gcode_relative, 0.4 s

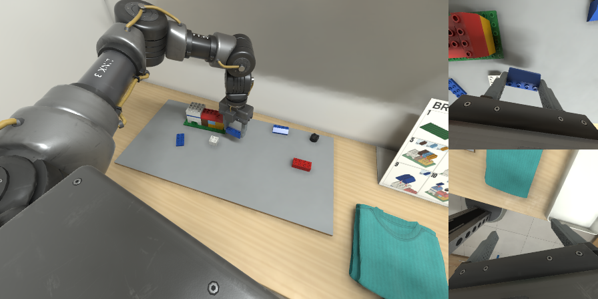R 313 -410 284, 0 0 -100, 61 -79 0, 110. L 576 282 84, 0 0 -100, -2 -100 0, 62. Base. Head 32 51. Camera 115 39 611, 53 33 -78, 53 -85 0

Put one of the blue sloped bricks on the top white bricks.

T2 G91 G1 X4.8 Y34.6 Z17.4 A0.0 B0.1 C15.9 S52.8
